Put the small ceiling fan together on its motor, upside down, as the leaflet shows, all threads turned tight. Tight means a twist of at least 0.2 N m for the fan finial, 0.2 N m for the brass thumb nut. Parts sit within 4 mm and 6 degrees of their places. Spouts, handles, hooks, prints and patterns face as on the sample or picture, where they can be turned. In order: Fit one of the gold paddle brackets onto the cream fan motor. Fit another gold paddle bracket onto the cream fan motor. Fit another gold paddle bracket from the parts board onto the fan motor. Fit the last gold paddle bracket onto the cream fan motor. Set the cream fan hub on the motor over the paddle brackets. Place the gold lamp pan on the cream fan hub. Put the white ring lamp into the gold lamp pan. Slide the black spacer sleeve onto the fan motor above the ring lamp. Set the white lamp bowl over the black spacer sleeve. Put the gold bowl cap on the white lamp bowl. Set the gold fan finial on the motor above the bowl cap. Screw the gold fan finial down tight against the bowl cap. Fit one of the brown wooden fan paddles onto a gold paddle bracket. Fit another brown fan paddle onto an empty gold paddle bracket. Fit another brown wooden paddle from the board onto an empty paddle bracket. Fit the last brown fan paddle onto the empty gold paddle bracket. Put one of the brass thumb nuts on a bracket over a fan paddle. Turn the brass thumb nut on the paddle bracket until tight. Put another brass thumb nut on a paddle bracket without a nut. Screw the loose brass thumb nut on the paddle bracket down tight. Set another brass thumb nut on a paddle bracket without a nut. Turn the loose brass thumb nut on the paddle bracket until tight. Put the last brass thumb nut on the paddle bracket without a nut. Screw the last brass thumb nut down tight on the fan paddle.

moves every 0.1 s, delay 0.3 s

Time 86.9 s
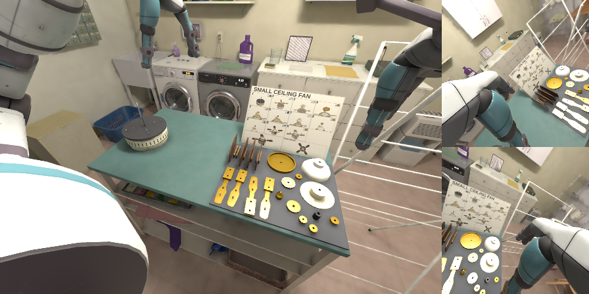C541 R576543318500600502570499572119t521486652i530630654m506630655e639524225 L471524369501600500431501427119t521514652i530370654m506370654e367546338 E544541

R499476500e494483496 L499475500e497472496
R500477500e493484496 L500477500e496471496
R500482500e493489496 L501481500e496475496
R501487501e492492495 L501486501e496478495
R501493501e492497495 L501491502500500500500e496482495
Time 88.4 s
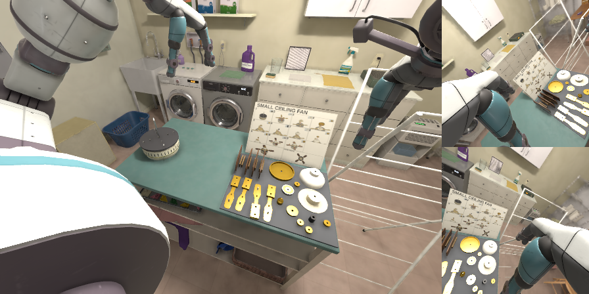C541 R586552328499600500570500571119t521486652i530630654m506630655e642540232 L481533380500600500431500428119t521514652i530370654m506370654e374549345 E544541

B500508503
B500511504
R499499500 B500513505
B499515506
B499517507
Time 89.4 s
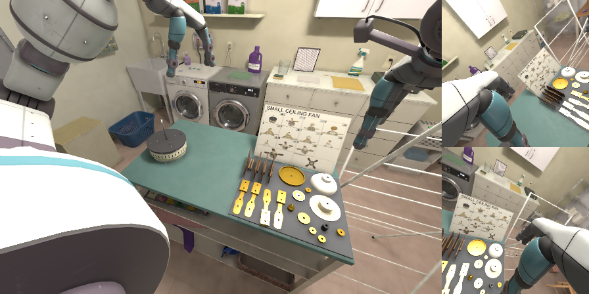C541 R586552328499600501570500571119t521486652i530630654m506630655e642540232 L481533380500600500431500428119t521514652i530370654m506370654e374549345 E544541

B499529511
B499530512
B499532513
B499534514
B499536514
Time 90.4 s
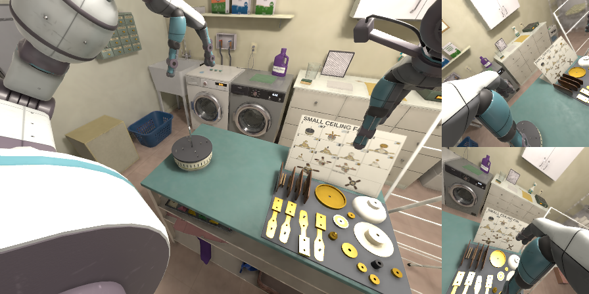C541 R586552328500600501570500571119t521486652i530630654m506630655e642540232 L481533380500600500431500428119t521514652i530370654m506370654e374549345 E544541

B498542516
B499542517
B499543517
B499543517
B498544516
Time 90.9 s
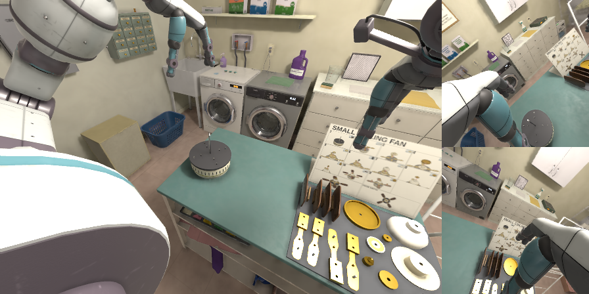C541 R586552328500600501570500571119t521486652i530630654m506630655e642540232 L481533380500600500431500428119t521514652i530370654m506370654e374549345 E544541

B499544517
B499544517
B499543517
B498543516
B498542517
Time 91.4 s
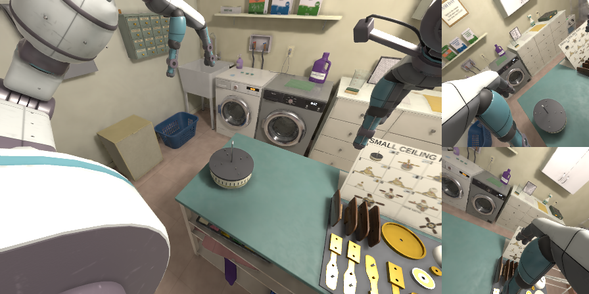C541 R586552328500600501570500571119t521486652i530630654m506630655e642540232 L481533380500600500431500428119t521514652i530370654m506370654e374549345 E544541

B498542517
B499542516
B499541515
B499540515
B499539515
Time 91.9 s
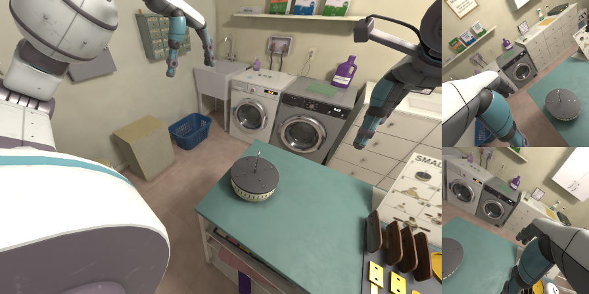C541 R586552328500600500570500571119t521486652i530630654m506630655e642540232 L481533380500600500431500428119t521514652i530370654m506370654e374549345 E544541

B499538515
B499536514
B499535514
B499534513
B499532513
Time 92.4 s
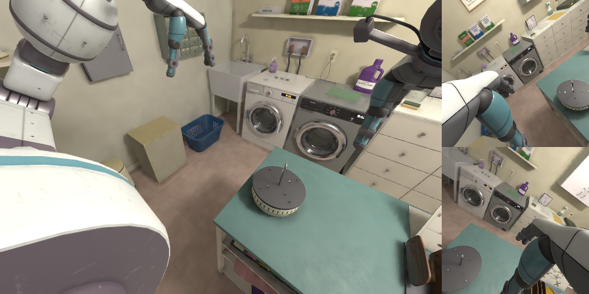C541 R586552328500600500570500571119t521486652i530630654m506630655e642540232 L481533380500600500431500428119t521514652i530370654m506370654e374549345 E544541

B499530512
B499529511
B499527510
B499525510
B500523509
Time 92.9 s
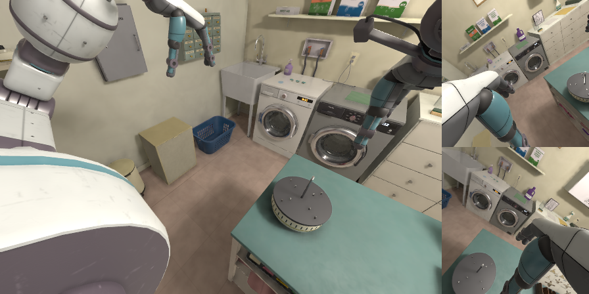C541 R586552328500600500570500571119t521486652i530630654m506630655e642540232 L481533380500600500431500428119t521514652i530370654m506370654e374549344 E544541

B500521508
B500519507
B499516507
B499514506
B500512505
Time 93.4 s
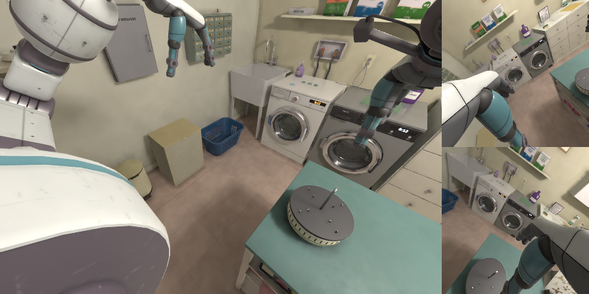C541 R586552328500600501570500571119t521486652i530630654m506630655e642540232 L481533380500600500431500428119t521514652i530370654m506370654e374549345 E544541

B500510503
B500508503
B500505502
B500503501
hold
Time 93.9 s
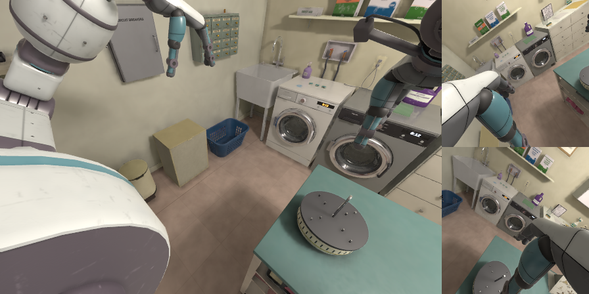C541 R586552328500600501570500571119t521486652i530630654m506630655e642540232 L481533380500600500431500428119t521514652i530370654m506370654e374549345 E544541

hold
hold
hold
hold
E498500
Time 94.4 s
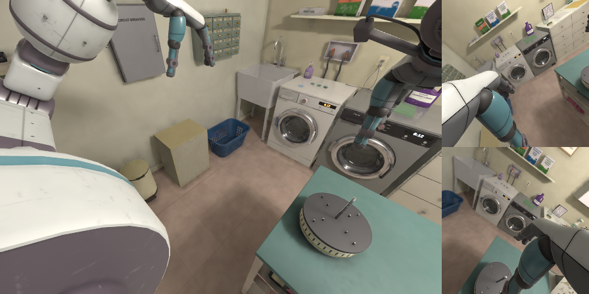C541 R586552328500600501570500571119t521486652i530630654m506630655e642540232 L481533380500600500431500428119t521514652i530370654m506370654e374549345 E544541

E484501
E458503
E424506
E391508
E364510
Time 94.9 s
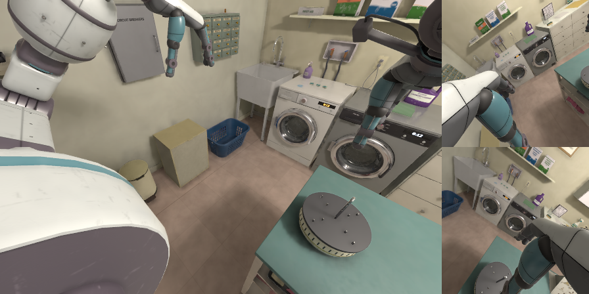C541 R585552329500600501569500572119t521486652i530630654m506630655e642540234 L479533380500600500432500427119t521514652i530370654m506370654e373549343 E543541

E348511
E345512
E354511
E374510
E405507
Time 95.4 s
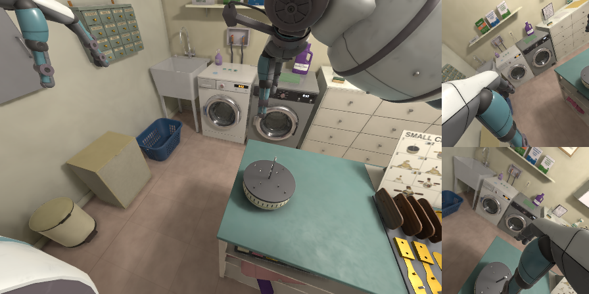C543 R522551358499600500523500597119t521486652i530630654m506630655e620539305 L405532348500600500478500402119t521514652i530370654m506370654e332548263 E513543

E441505
hold
hold
hold
hold
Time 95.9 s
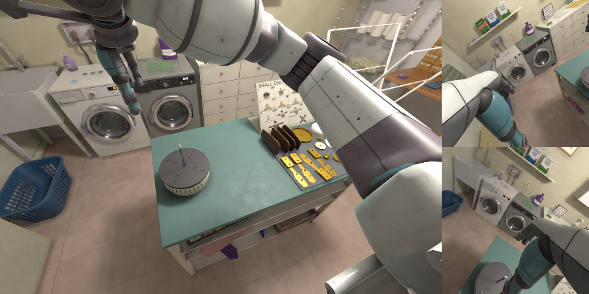C546 R443550347499600500462500593119t521486652i530630654m506630655e554538360 L354531271500600500539500408119t521514652i530370654m506370654e344547159 E477546

hold
hold
R503499501500498500500t500501501i500499501m500498500e507495500
R508498503500495500500t500505501i500495501m500495500e516493500
R520501507500490500500t500508501i500492501m500492500e534500500
R533507511500485500500t500511501i500491500m500490500e551511499
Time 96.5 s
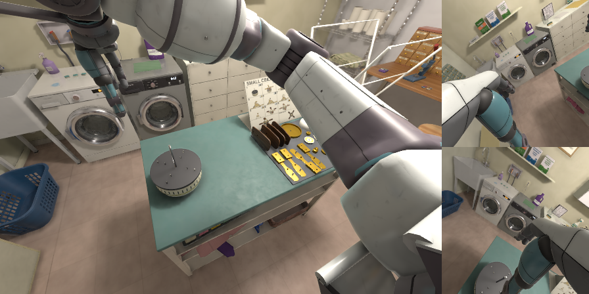C546 R439550345499600500458500591119t521486652i530630654m506630655e548538362 L352531265500600500543500410119t521514652i530370654m506370654e347547153 E475546

R549515517500482500500t500512501i500495499m500489500e571521495
R559521521499482500500i500497498m500489500e584526488
R565524523499483501500i500496499m500489500e590526479
R566525523499484501500t500501498i500493499m500489500e590523471
R566527523499485500500t500504499i500490500m500488500e587519465
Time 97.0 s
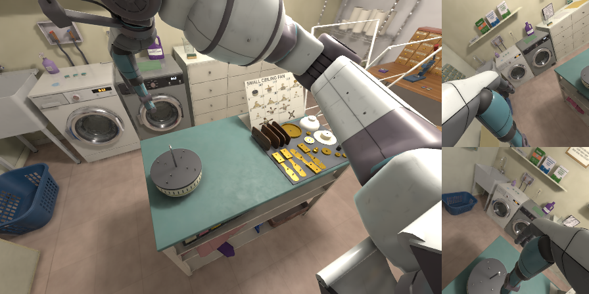C546 R451553349500600501442500581100t521497654i530617656m506619654e568540361 L352531265500600500543500410119t521514652i530370654m506370654e347547153 E475546

R564526523499486500500t500508500i500489500m500488500e582513460
R564527523499487500500t500510500i500489500m500488500e576508455
R564528523500488500500t500511500i500489500m500489500e570503452
R564528523500488500500t500510500i500489500m500495500e564497450
R564529522500488500500t500510500i500489500m500495500e556492450
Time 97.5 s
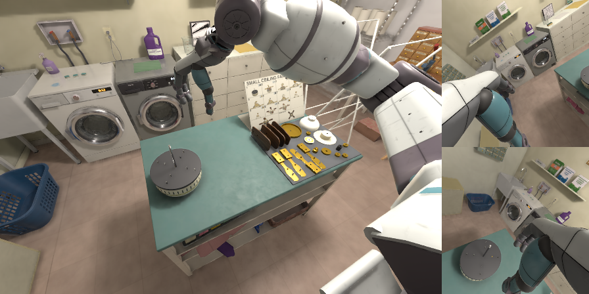C546 R487567361500600500420500560074t521507654i530604655m506599655e612550346 L352531265500600501543500410119t521514652i530370654m506370654e347547153 E475546

R564528522499488500500t500510500i500495500
R564529522499488500500t500499500i500499500m500499500
R563530523500488500500t500507499i500494499m500496499
R563530523500488500500t500501500i500498500m500499500
R563531523500488499500t500506500
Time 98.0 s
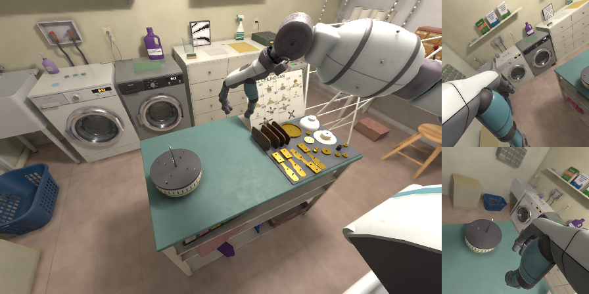C546 R519581372500600500409500541047t521523654i530590655m506590654e643549321 L352531265500600501543500410119t521514652i530370654m506370654e347547153 E475546

R563532523500488499500t500508499i500496500m500498500
R562532522500488499500t501518497i500490498m500495499
R562533522500488500500t500501500i500501500m500501500
R561533522500487500500t500495501
R561534522501487499500
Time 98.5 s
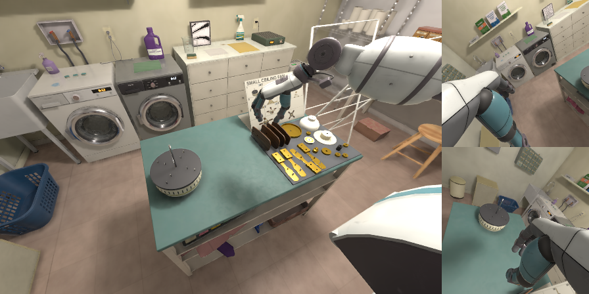C546 R552597383500600500402500521037t521529653i530586654m506587654e656542304 L352531265500600500543500410119t521514652i530370654m506370654e347547153 E475546

R560535521501487499500
R560537521500487499500i500501500
R559539521500486499500
R557541521500485499500
R555545520500484499500e484521523
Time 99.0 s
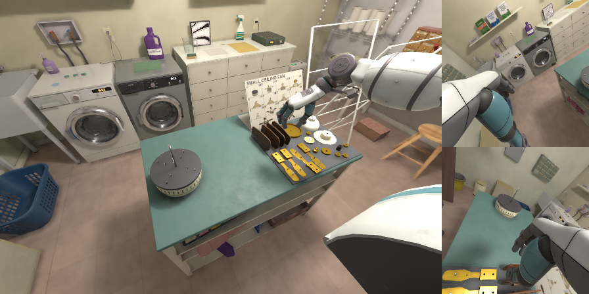C546 R583613394499600500400499499040t521528653i530588654m506589654e658541300 L352531265500600500543500410119t521514652i530370654m506370654e347547153 E475546

R550548519500483498500
R541551516501483498500
R531554511501484498500
R518548507500489498500
R506538504500495498500
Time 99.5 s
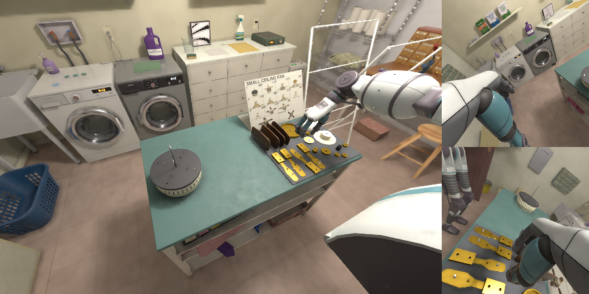C546 R611636404499600500404499472041t521527653i530588654m506589654e652551310 L352531265500600500543500410119t521514652i530370654m506370654e346547153 E475546

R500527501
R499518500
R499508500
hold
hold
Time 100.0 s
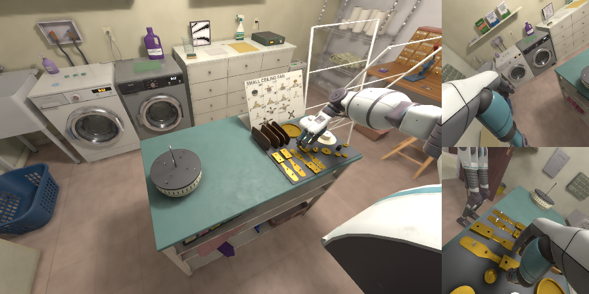C546 R618656406499600500408500461041t521527653i530588654m506589654e643563319 L352531265500600500543500410119t521514652i530370654m506370654e347547152 E475546

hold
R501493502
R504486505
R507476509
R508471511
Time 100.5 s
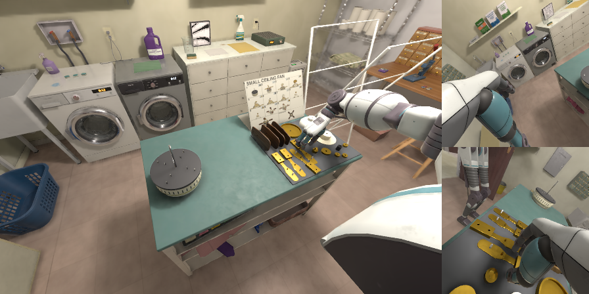C546 R618657406500600500408500460041t521527653i530588654m506589654e643564319 L352531265500600500543500410119t521514652i530370654m506370654e347547153 E475546

R507472510
R505480507
R503490504
hold
R500500500500499500500
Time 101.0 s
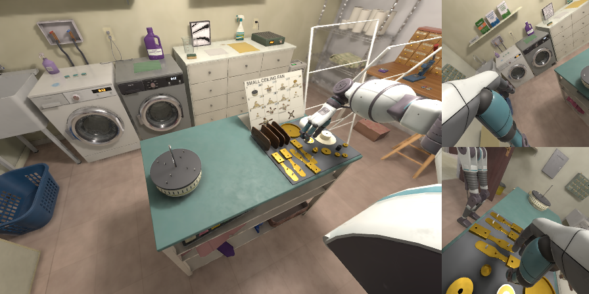C546 R621645411500600500408500461041t521527653i530588654m506589654e642562320 L352531265500600500543500410119t521514652i530370654m506370654e347547153 E475546

hold
hold
R500499500500503500500
R500498500500506500500
R500498500500514500500
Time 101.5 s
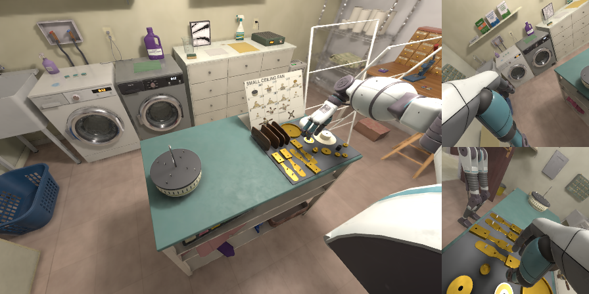C546 R622643411500600500408500460041t521527653i530588654m506589654e642561321 L352531265500600500543500410119t521514652i530370654m506370654e347547153 E475546

R499499500500522500500e517486484
R498500500500531500500
R497499500501537500500
R496501500501541501500
R495502500501542501500
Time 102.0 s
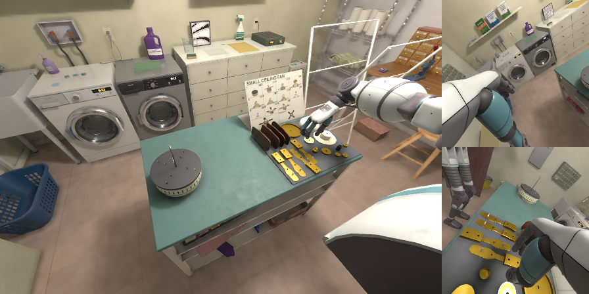C546 R622642411501600500402501482041t521527653i530588654m506589654e646558317 L352531265500600500543500410119t521514652i530370654m506370654e347547152 E475546

R495503501501543501500
R494503501501542501500
R494503501501536501500
R495504501501530501500
R496504501501526500500
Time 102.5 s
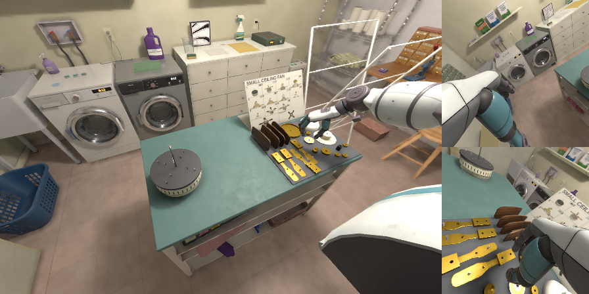C546 R619643412501600500414501551041t521527653i530588654m506589654e657546302 L352531265500600500543500410119t521514652i530370654m506370654e347547153 E475546

R496503501501524500500
R496502501501522500500
R496502500501521500500
R496503500500520500500
R496503501500520500500
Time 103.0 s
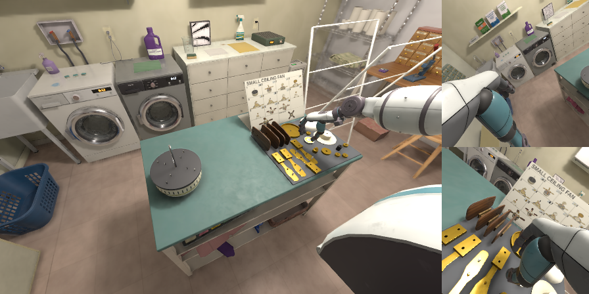C546 R617645413501600500449500586041t521527653i530588654m506589654e661539296 L352531265500600500543500410119t521514652i530370654m506370654e347547153 E475546

R497504501500521500500
R497504501501522500500
R497503502501523499500
R496504502500527499500
R495505502500533500500
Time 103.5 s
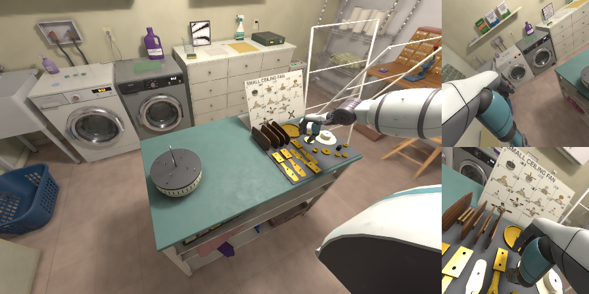C546 R615646413500600500482500598041t521527653i530588654m506589654e661538296 L352531265500600500543500410119t521514652i530370654m506370654e347547153 E475546

R494506502500538500500
R494507502500541499500
R494508502500542499500
R495509501500542499500e482530525
R496508501499539499500
